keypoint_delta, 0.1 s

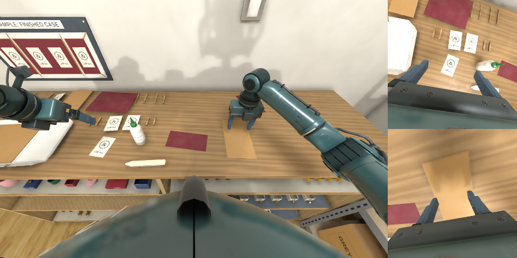R 188 436 408, -1 100 2, 100 1 -4, 70. L -374 312 314, -1 86 51, 100 1 1, 110. Base. Head 0 48. Camera 487, 0 74 67, 100 0 0

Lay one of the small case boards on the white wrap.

L500500501500500499500500499 B500500500 E500500
